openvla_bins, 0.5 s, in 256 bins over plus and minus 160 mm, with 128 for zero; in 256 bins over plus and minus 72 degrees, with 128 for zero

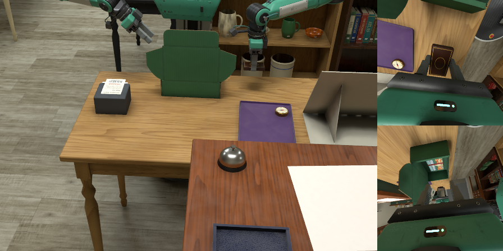R -155 -353 1772, 70 61 37, 6 -57 82, 49. L 258 -243 1775, 0 82 57, 7 -57 82, 49. Base. Camera 954, 0 -81 -58

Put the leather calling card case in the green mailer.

128 128 128 128 128 128 113 40 122 139 128 128 128 91 128 128 128
